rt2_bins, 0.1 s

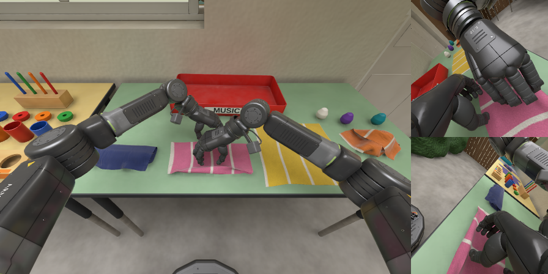R 463 -16 40, -5 6 -100, 0 100 6, 41, tips 15 19 124, 21 75 125, 4 75 125, -13 75 122, -27 78 109. L 563 -14 39, -6 -5 -100, 0 100 -5, 41, tips 15 -19 124, 21 -75 125, 4 -75 125, -13 -75 121, -28 -77 109. Base. Head 0 40. Camera 142 0 511, 68 0 -74, 0 -100 0

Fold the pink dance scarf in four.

0 127 128 127 126 128 128 145 128 128 128 128 128 128 128 128 128 128 128 128 128 128 128 126 128 126 129 128 128 146 128 128 128 128 128 128 128 128 128 128 128 128 128 128 128 128 128 128 128 128
